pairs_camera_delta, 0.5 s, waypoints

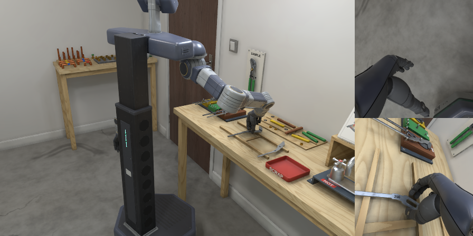R 392 61 1649, 0 91 41, -5 -41 91, 29, tips 14 25 124, 24 69 125, 6 69 125, -10 40 66, -21 39 60. L -378 227 2212, 26 97 -1, 49 -14 -86, 96, tips 15 12 123, 21 -106 124, 4 -106 125, -13 -107 122, -28 -104 102. Base. Camera 1612, 0 -91 -41

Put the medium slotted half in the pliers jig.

R: position x=+0 y=+6 z=+3 rotation rx=+0.1 ry=+0.1 rz=-0.3 grip=-7 thumb thumb_x=+1 thumb_y=+4 thumb_z=+0 index index_x=+0 index_y=-4 index_z=+0 middle middle_x=+0 middle_y=-4 middle_z=+0 ring ring_x=+0 ring_y=+0 ring_z=+0 little little_x=+0 little_y=+0 little_z=+0 | L: position x=+0 y=+0 z=+0 | base forward=+0 left=+0 turn_left=+0.0
